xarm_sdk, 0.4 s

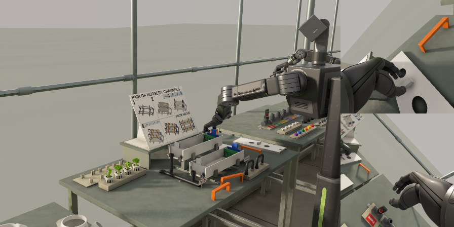R 523 -381 1222, 13 5 -99, 93 34 14, 20, tips 12 23 105, 20 56 105, 5 56 105, -8 34 55, -18 33 49. L 646 102 880, 0 0 -100, -97 -25 0, 27, tips 13 -20 104, 20 -59 105, 5 -59 105, -9 -33 56, -18 -33 50. Base. Camera -839 1624 1545, 75 -61 -24, -63 -78 2
right.set_servo_cartesian([522.7, -380.6, 1222.3, 172.0, -0.3, 110.0])
right.set_gripper_position(208)
right.move_thumb(12.3, 23.4, 104.6)
right.move_index(20.0, 55.7, 105.2)
right.move_middle(5.5, 55.7, 105.0)
right.move_ring(-8.5, 33.8, 55.4)
right.move_little(-18.2, 33.1, 49.5)
left.set_servo_cartesian([645.5, 102.3, 879.8, 179.9, -0.1, -75.4])
left.set_gripper_position(285)
left.move_thumb(12.9, -19.6, 104.4)
left.move_index(19.9, -59.3, 104.9)
left.move_middle(5.3, -59.2, 105.3)
left.move_ring(-8.6, -33.4, 55.7)
left.move_little(-18.2, -32.5, 50.3)
base.move(0.0, 0.0, 0.0)

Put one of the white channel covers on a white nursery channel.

right.set_servo_cartesian([522.8, -380.7, 1222.2, 172.0, -0.2, 110.0])
right.set_gripper_position(204)
right.move_thumb(12.4, 23.5, 104.6)
right.move_middle(5.5, 55.7, 104.9)
right.move_ring(-8.5, 33.9, 54.7)
right.move_little(-18.0, 33.1, 49.5)
left.set_servo_cartesian([645.8, 102.2, 870.0, 180.2, -0.1, -75.4])
left.set_gripper_position(281)
left.move_thumb(13.1, -19.5, 104.4)
left.move_middle(5.2, -59.6, 105.3)
left.move_ring(-8.7, -33.4, 55.6)
left.move_little(-18.0, -32.5, 50.4)
base.move(0.1, 0.2, 0.0)
